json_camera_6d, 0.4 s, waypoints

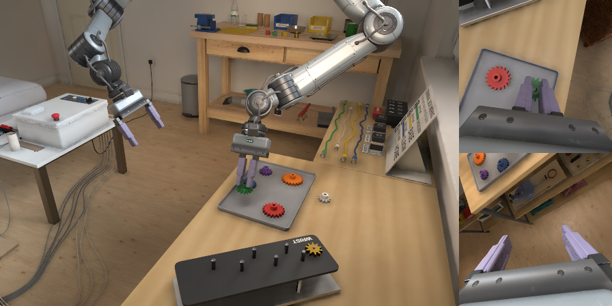R -251 -60 1048, 50 82 26, -62 55 -55, 94. L 40 77 915, -18 98 -3, -95 -17 27, 17. Base. Camera 573, 2 -88 -47
{"right": {"position": [-0.251, -0.060, 1.048], "rotation": [0.597, -0.115, -0.794, -0.625, 0.554, -0.551], "gripper": 0.094}, "left": {"position": [0.040, 0.077, 0.915], "rotation": [-0.264, -0.083, -0.961, -0.947, -0.166, 0.274], "gripper": 0.017}, "base": [0.000, 0.000, 0.000]}

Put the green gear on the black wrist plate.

{"right": {"position": [-0.251, -0.060, 1.048], "rotation": [0.598, -0.115, -0.793, -0.625, 0.553, -0.551], "gripper": 0.094}, "left": {"position": [0.040, 0.061, 0.907], "rotation": [-0.271, -0.082, -0.959, -0.945, -0.169, 0.281], "gripper": 0.000}, "base": [0.000, 0.000, 0.000]}
